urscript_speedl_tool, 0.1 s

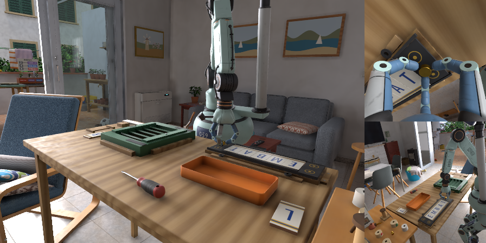R 171 289 923, 0 100 0, 39 0 92, 31, tips 0 -24 132, 21 12 133, -20 12 133. Base. Camera 319, 1 21 98, 100 -3 0

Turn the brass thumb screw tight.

speedl(in_tool([0.000, 0.000, 0.000, -0.01, 0.00, -1.53]), a=5)
rq_move(216)
set_thumb([0.000, 0.000, 0.000])
set_index([0.000, 0.000, 0.000])
set_middle([0.000, 0.000, 0.000])
set_base([0.000, 0.000, 0.00])
